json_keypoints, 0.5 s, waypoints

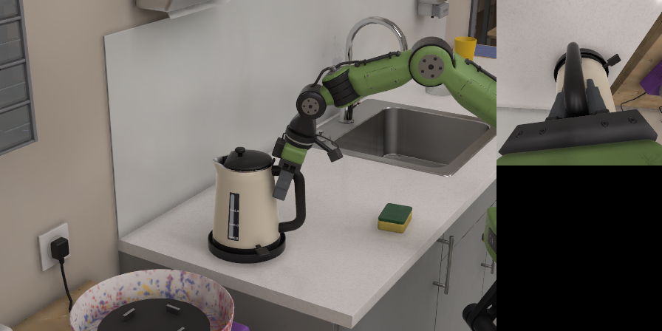R 552 -226 147, 28 -12 -95, 38 93 0, 28. Camera 966 1428 900, -19 -91 -38, -98 20 -1
{"arm": {"points": [518.6, -212.3, 261.3, 542.5, -248.4, 146.8, 560.8, -203.8, 146.7]}}

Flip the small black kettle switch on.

{"arm": {"points": [517.1, -212.2, 258.0, 537.3, -259.0, 143.6, 564.4, -193.1, 143.6]}}
